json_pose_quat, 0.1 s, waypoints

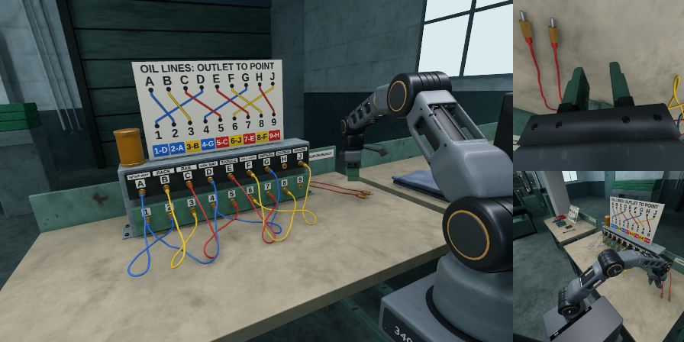R -139 -517 119, -4 6 -100, 71 71 1, 31. Base. Camera 550 179 452, -38 -88 -30, -91 41 -5
{"arm": {"position": [-0.139, -0.517, 0.119], "rotation": [0.030, -0.383, -0.923, -0.018], "gripper": 0.031}, "base": [0.000, 0.000, 0.000]}

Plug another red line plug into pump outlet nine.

{"arm": {"position": [-0.168, -0.526, 0.104], "rotation": [0.022, -0.450, -0.893, -0.013]}}
